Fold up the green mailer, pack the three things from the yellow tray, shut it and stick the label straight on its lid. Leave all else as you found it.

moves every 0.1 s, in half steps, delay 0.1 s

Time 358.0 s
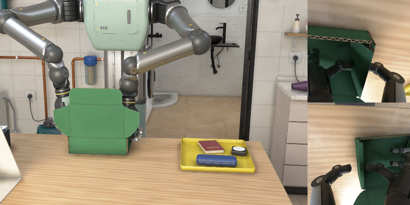C515 R422634642520598500598480498031t500474629i523602629m500524630r477603629e350530676 L477644637496598479600503496023t500521628i523406635m500481628r477406636e547547662

R507474488500500481500 L504510510479500504500t500495499i500501501m500508498
R511470484499500479500 L504510510479500504500t500494498i500502502m500508497
R514468481499500479500e484492512 L504512510479502504500m500509497r500499499
R513470482500500481500 L504512510481502503500t500494498i500502501m500510497
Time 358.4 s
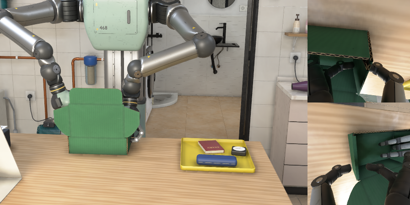C515 R424628639535594500593465498031t500474629i523602629m500524630r477603629e344530681 L477645637493593464600505495018t500519627i523407636m500483628r477403634e552551665

R509480487500500488500 L503508508487502501500t500493498i500502501m500510497r500501501
R503494498 Lt500493498m500510496r500503502
Lt500492498i500502501m500511496
Lt500492497m500512495r500502501
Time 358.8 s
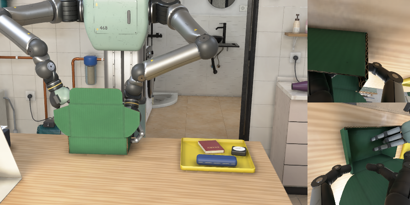C515 R426624636544590499590456498031t500474629i523602629m500524630r477603629e342528682 L477646638492589455600506494015t500517627i523409638m500485628r477404635e555552667

L500504504t500491497i500502501m500513494r500503502
Lt500490496i500502501m500514493r500504503
R528496499501498497500 Lm500515492r500505503
R567490493501496497500 L498506504
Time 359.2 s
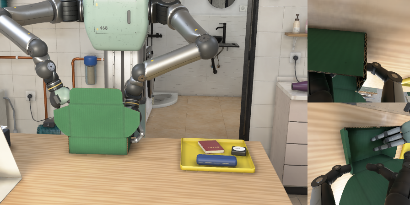C515 R426624636544590499590456498031t500474629i523602629m500524630r477603629e342529682 L478646638492589455600506494013t500516627i523411639m500486629r477408638e555552667

R593486490501494497500 L499506503t500490495i500502501m500517490
R601484488499494498500 L499506503t500489495m500517490r500503501
R600486489499492498500e572500456 L499506503
R598486490500492496500e574500460 Lt500489495i500502502m500518489r500503502
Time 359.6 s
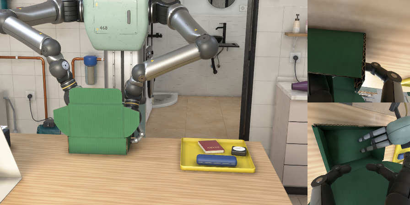C515 R444621634546589502589454502031t500474629i523602629m500524630r477603629e354530674 L478646638492589455600506494010t500514626i523413640m500487628r477413640e555552667

R597490488e580504461 L498506504
R599498484499496498500 Lt500489495i500503502m500519488r500502501
R597506481
R596510479 L497506502t500488494m500519487r500502501
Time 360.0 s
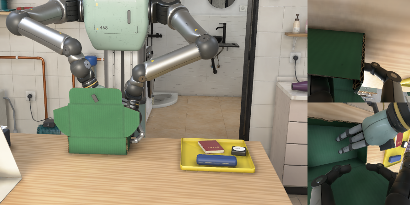C515 R465620631547588504588453506031t500474629i523602629m500524630r477603629e371531665 L478647638492589454600506494008t500514626i523415642m500488628r477415642e555552667

R580522484 L495508503i500502501m500520486r500502501
R555532493
R529528498 Lt500487494i500503502m500521486r500502501
R509514499
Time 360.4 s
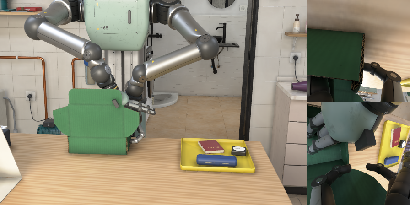C515 R483625627547588504588453506031t500474629i523602629m500524630r477603629e388535662 L478647638492589454600506494006t500513626i523416642m500489628r477418643e555553667

Li500505502m500521485r500502501
R497498502 Lt500486493i500503502m500522484r500502501
hold
R497502502 Li500505502m500522483r500502501
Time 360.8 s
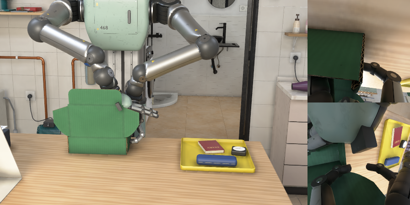C515 R485627627547588504588453506031t500474629i523602629m500524630r477603629e390536662 L478647638492589455600506494006t500513626i523416642m500489628r477419643e555553667

R496510505 Li500503501r500502501
R495514508
R497514507 Li500505503r500502501
R497514507
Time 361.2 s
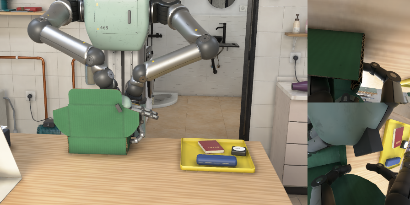C515 R485628628547588504588453506031t500474629i523602629m500524630r477603629e390538662 L478647638492589455600506494006t500513626i523416642m500489628r477421644e555553667

R497514507500498500500
R498520508e507502500 Li500504502m500522483
R499522510e506506501
R500522512t500496504 L495506503
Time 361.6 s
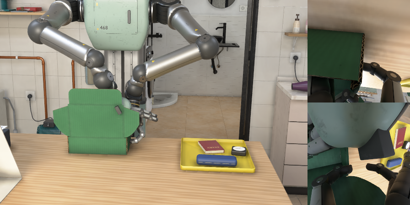C515 R484631628547588503588453507028t500478626i523602629m500524630r477603629e390538662 L478647638492589455600506494005t500513626i523417643m500490628r477422645e555553667

Rt500494506
Rt500492507
Rt500491508
Rt500489509
Rt500488509 Lt500490496m500517487
Rt500487510 L494508506t500492498m500514490
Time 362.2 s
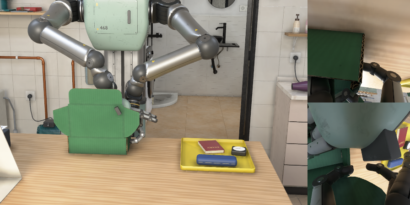C515 R484631628546589503588454507026t500480624i523602629m500524630r477603629e391538662 L478647638491589455600507494004t500513626i523416643m500491628r477422645e555553667

Rt500486510 L496508509500500500500t500494499m500512492
Rt500485511 L496510512t500495500m500510493
Rt500484510 L496510512502500499500t500496499m500508494
Rt500483510 L497510514t500496499m500507495
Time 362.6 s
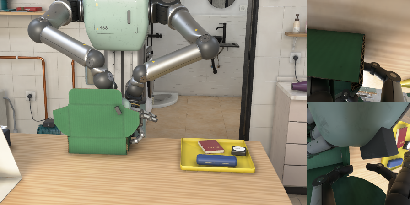C515 R484631628546589503588454507027t500478626i523602629m500524630r477603629e391537662 L478647638491588454600507495005t500513627i523417643m500491628r477422645e556553668

Rt500483510 L498510515501500497500m500506495
Rt500483509 L496510517
Rt500483509 L496510517t500493498m500508495
Rt500483509 Li500504502m500508496
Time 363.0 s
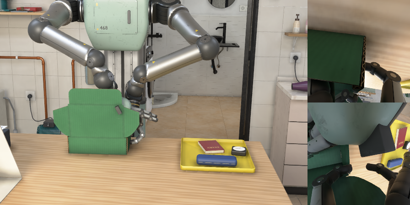C515 R484630628546589503588454507030t500476628i523602629m500524630r477603629e391537662 L478647639491588454600508496005t500514628i523417643m500491628r477422645e556553668

Rt500482509
L497510514
Lt500494498m500508495
hold
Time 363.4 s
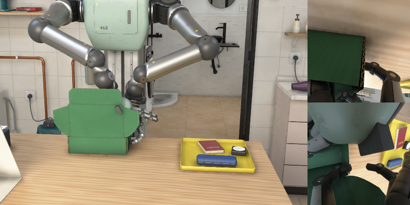C515 R484630628546589503589454507031t500475629i523602629m500524630r477603629e391537662 L478647639491588454600508497005t500513628i523417643m500491629r477422645e556554668

Lt500495498
R498518511t500480506m500503500 Lt500496499i500503501m500506497
R496494509t500476505m500507500 Lt500499499i500501500m500502499
R489472509t500475504 L497508514t500501500i500500501m500499500
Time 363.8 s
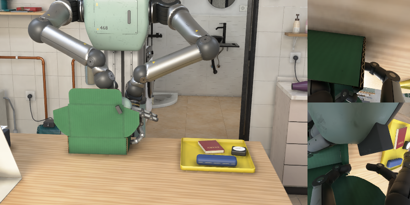C515 R484630628546589503589454507033t500473630i523602629m500524630r477603629e391537662 L478647639491588454600508497005t500513628i523416642m500490629r477422645e556554668

R459462510 L499506513501504494500i500501501
R430460514t500498498 L496504512t500502500i500501501
R405468518t500512495 L496502509t500502500i500499499m500500499
R394478520t500516495e407478526 L496502509502504496500t500504500i500501500m500498499
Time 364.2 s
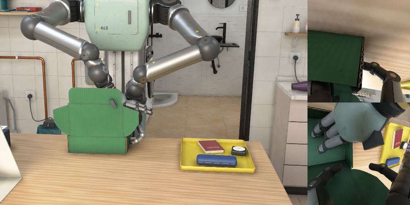C515 R477623630546588504588453507061t500451634i523602629m500531630r477603629e381534663 L478647640491589455600508496008t500514628i523415642m500488630r477422645e556554668

R394484520 L498500508t500507500i500497498m500492500r500491495
R395486522t500507498 Lt500510501i500490493m500487500r500486492
R396490524 L500498504t500512501i500488492m500487501r500486492
R396492524 L499496503t500513501i500487490m500488501r500488492
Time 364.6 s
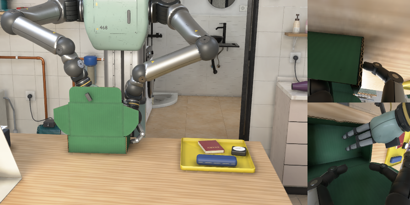C515 R453619634547588503588453507047t500466629i523602629m500531630r477603629e360530670 L478647642491589456600507495020t500519628i523411640m500482629r477416642e555554668

R395494525t500501500e427480549 L499496503i500490492r500490493
R402494525 L498488504503500498500i500494495r500492494
R428490525500500507500 L499460503518500495500r500494496
R452486521501502513500 L503430501529500493500r500496497e474450467
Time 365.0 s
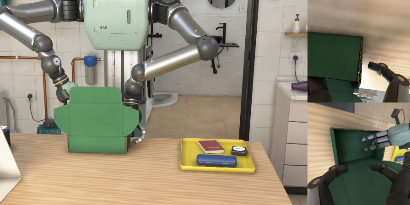C515 R431618639547588503588453507045t500467629i523602629m500531630r477603629e343526681 L477646642492590457600506494043t500531629i523398630m500471630r477402633e555553668

R462484519501502516500 L506408506531498492500r500497498e468412454
R465484520500502514500 L516402514527496490500e475384454
R465484523500504514500 L547420515521498492500r500499499e506380480
R463482524500504514500 L579438511517498494500e548396508
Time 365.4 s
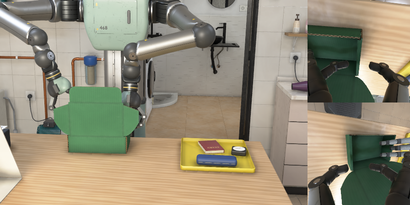C515 R421615643538592503592462506045t500468629i523602629m500531630r477603629e338522685 L479629644497597476600502496045t500533629i523397629m500470630r477398629e550537660

R465482523500502514500 L601460506513498499500e580436536
R466482522499502517500 L611476503512500500500r500498498e594466551
R465484520499504517500 L616482499509500499500
R464484521500504514500 L613482499509500499500
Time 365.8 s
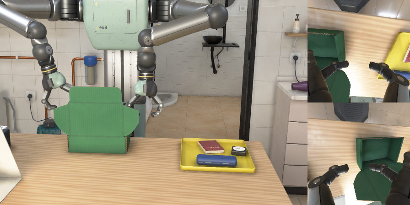C515 R412611648528596501596472504045t500468629i523602629m500531630r477603629e336518688 L498619645499599485600500497045t500533629i523397629m500470630r477400632e566521666

R462484522500502514500 L609482499509500499500
R462484522500502514500 L609480499509500499500
R461484520500502514500 L610480498509500499500r500497497
R461484520501504516500 L612482500509500499500e552488566
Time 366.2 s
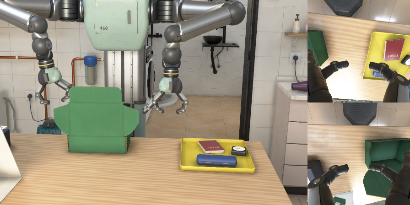C515 R404608652517598500598483501045t500468629i523602629m500531630r477603629e333515691 L523615645499600492600500497045t500533629i523397629m500470630r477400631e584519682

R462484522501504516500 L610482498506500498500e542486561
R464484521500502514500e499470506 L608482498506500498500
R461484520500502514500e502462506 L610482498509498499500
R464484518500502512500e503464505 L598484501509498499500
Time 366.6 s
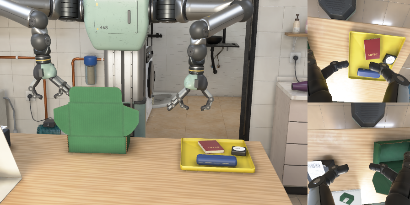C515 R395605656506600500600494499045t500468629i523602629m500531630r477603629e332510694 L547612644499600498600501497045t500533629i523397629m500470630r477400631e594517697

R480492513500502507500 L558490501
hold
R497500502501500502500 L498498501
L497498502
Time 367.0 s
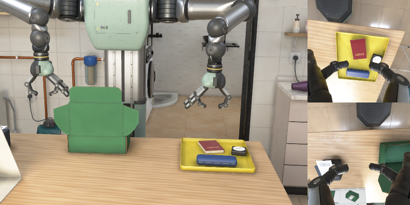C515 R391603658500600500600500498045t500468629i523602629m500531630r477603629e332506695 L561610644499600502600501497045t500533629i523397629m500470630r477400631e597516702

hold
hold
hold
R499498503 L499498506
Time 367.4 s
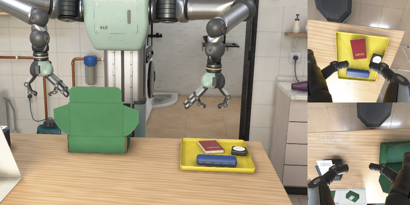C515 R390603658500600500600500498045t500468629i523602629m500531630r477603629e332505694 L561610644500600502600500497045t500533629i523397629m500470630r477400631e597516702

R499498503
hold
L498496501
hold
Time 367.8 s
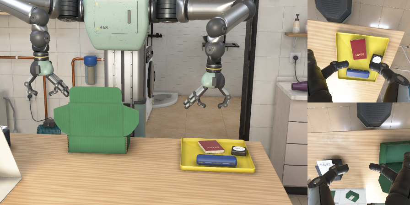C515 R390603658500600500600500498045t500468629i523602629m500531630r477603629e332505694 L561610644500600502600500497045t500533629i523397629m500470630r477400631e597516703

L499498503
Lt500502502i500502502m500497503r500498498
Lt500509510i500509507m500487511r500506504
Lt500528517i500519513m500472516r500515510
Lt500536514i500522514m500465513r500521512
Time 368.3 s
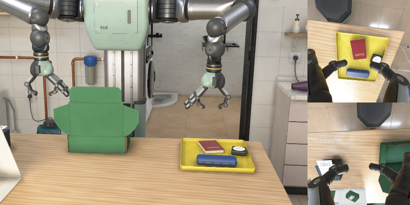C515 R390603658500600500600500498045t500468629i523602629m500531630r477603629e332505694 L561609644500600502600500497058t500537635i523402633m500462637r477404635e597516703

Lt500534506i500521511m500470506r500515508
hold
Lm500493499r500505501
hold
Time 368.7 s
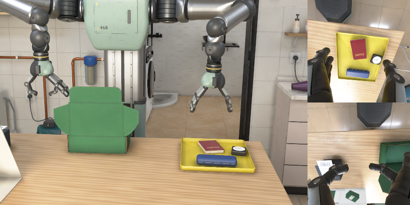C515 R390603658500600500600500498045t500468629i523602629m500531630r477603629e332505694 L561609644500600502600500498126t500574645i523424646m500427647r477423646e597516703

Lm500499500
Rt500498503i500498502m500502503r500498502
Rt500489510i500491507m500512511r500491507
Rt500472517i500481513m500528516r500482513
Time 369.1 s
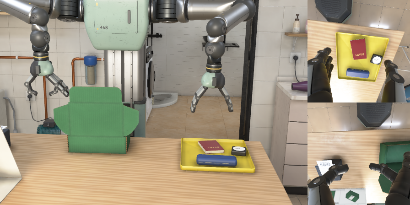C515 R390603658500600500600500498047t500467631i523602630m500532632r477602630e332505694 L561609644500600502600500497126t500576645i523426646m500426647r477426646e597516703

Rt500466514i500476515m500535513r500476514
Rt500468507i500479512m500530506r500479511
Rt500482501i500487506
Rt500489498m500507499
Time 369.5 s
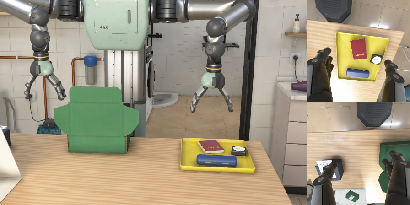C515 R390603658500600500600500498121t500431647i523578645m500570647r477577645e332505694 L561609644500600502600500497126t500576645i523426646m500426647r477426646e597516703

hold
Lt500499500i500501500r500501500
L499512498499496498500t500496500i500505500m500504500r500505500
L499534491499488498500t500492500i500508500m500508500r500508500
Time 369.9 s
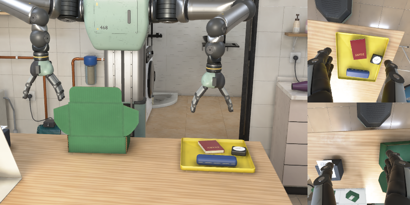C515 R390603658500600500600500498126t500425645i523574646m500574646r477574646e332505694 L561610644500600501600500498126t500575645i523427646m500426647r477427646e597516703

L500548486498484501500t500490500i500510500m500510500r500510500
L500550486498482501500t500489500i500510500m500510500r500510500
L500550486497482499500t500491500i500505500m500510500r500505500
L500550488497482499500t500493500i500505500m500504500r500505500
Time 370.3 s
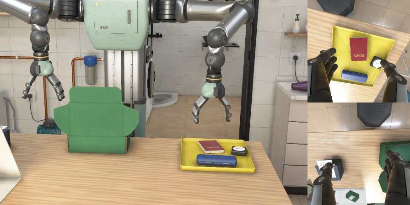C515 R390603658500600500600500498126t500424645i523574646m500574646r477574646e332505694 L561620641500600501599500510108t500564645i523438647m500438647r477439647e595519699

R498498504 L500536493497486499500i500504500m500504500r500504500
L501514497t500501501m500501500
L498500501t500489502i500510501m500509501r500510501
Lt500501499i500501500m500501499r500501500
